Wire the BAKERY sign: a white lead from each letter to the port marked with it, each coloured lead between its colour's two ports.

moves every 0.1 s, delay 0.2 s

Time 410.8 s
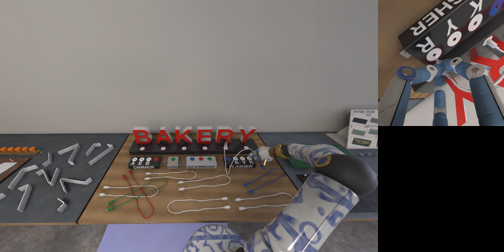C535 R604662391472578555458438566001t500497642i511502645m489503645e591569295

hold
R500501500
hold
R500502500
R500503501i472492481m527491481
R500504501
R500505500i472493481
R500506500
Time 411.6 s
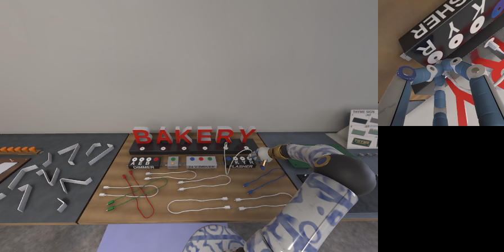C535 R603663392472578555458438566001t500497642i511502645m489504645e591570296

R500507500m528491481
R500507500t500507496
R500508500
R500509500m527491481
R499510500t500506497
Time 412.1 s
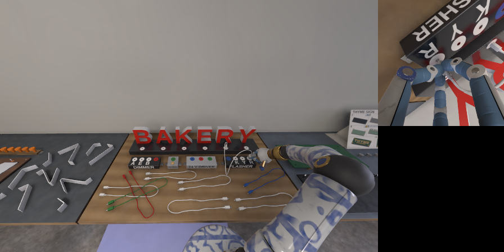C535 R604665392472578555458438566001t500497641i511503645m489504645e592571296

R499509501t500505497m527490481
hold
Ri472492481
hold
hold
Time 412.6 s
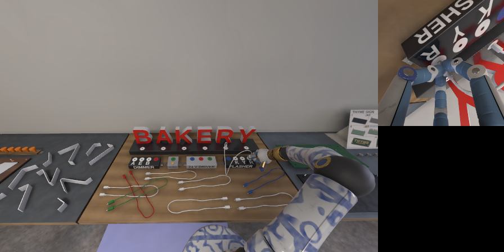C535 R604666392472578556458438566001t500498641i511503645m490505645e593571297

R500507501t500504498
R500509501
hold
Rt500503498
hold
